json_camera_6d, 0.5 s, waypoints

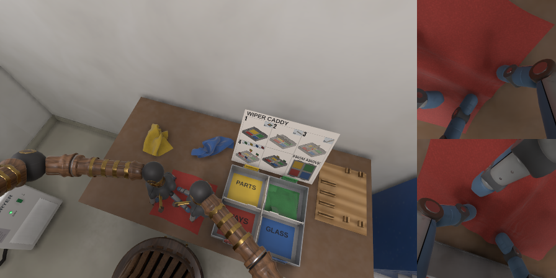R -27 324 1040, 0 48 88, 60 -70 38, 47, tips 0 -34 179, 143 0 160, 0 33 178, -146 0 158. L -209 260 1074, -1 48 88, -60 70 -39, 47, tips 0 34 179, 145 0 159, 0 -33 179, -146 0 157. Base. Camera 1090, 0 -48 -88
{"right": {"position": [-0.027, 0.324, 1.040], "rotation": [-0.798, -0.529, 0.289, 0.603, -0.700, 0.382], "gripper": 0.047, "thumb": [0.000, -0.034, 0.179], "index": [0.143, 0.000, 0.160], "middle": [0.000, 0.033, 0.178], "ring": [-0.146, 0.000, 0.158]}, "left": {"position": [-0.209, 0.260, 1.074], "rotation": [0.802, 0.528, -0.279, -0.597, 0.701, -0.389], "gripper": 0.047, "thumb": [0.000, 0.034, 0.179], "index": [0.145, 0.000, 0.159], "middle": [0.000, -0.033, 0.179], "ring": [-0.146, 0.000, 0.157]}, "base": [0.000, 0.000, 0.000]}

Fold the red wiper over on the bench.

{"right": {"position": [-0.027, 0.328, 1.046], "rotation": [-0.797, -0.529, 0.291, 0.604, -0.700, 0.381], "gripper": 0.048, "thumb": [0.000, -0.034, 0.179], "index": [0.147, 0.000, 0.157], "middle": [-0.001, 0.034, 0.179], "ring": [-0.146, 0.000, 0.157]}, "left": {"position": [-0.209, 0.264, 1.080], "rotation": [0.796, 0.535, -0.282, -0.605, 0.696, -0.387], "gripper": 0.048, "thumb": [0.000, 0.034, 0.179], "index": [0.146, 0.000, 0.158], "middle": [0.000, -0.034, 0.179], "ring": [-0.146, 0.000, 0.158]}, "base": [0.000, 0.000, 0.000]}
